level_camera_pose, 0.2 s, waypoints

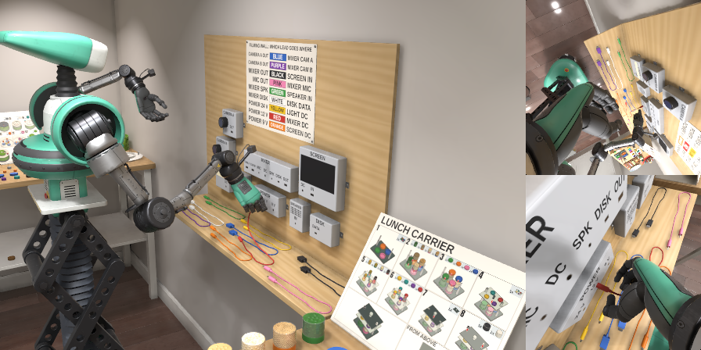R -17 614 1752, 19 75 63, 61 41 -68, 16, tips 17 25 106, 17 68 108, 6 44 74, -10 41 66, -21 39 59. L -380 329 2045, 77 21 -60, 5 -96 -27, 20, tips 15 -29 124, 21 -64 125, 4 -65 125, -12 -65 122, -28 -67 109. Base. Camera 737, 0 28 96, 100 -1 0
R496654688519575563561541432016t500500500i500500500m500500500r500500500l500500500 L405582761577521440505404473020t500500500i500500500m500500500r500500500l500500500 B500500500

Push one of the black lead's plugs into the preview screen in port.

R492651684512577562571537440016
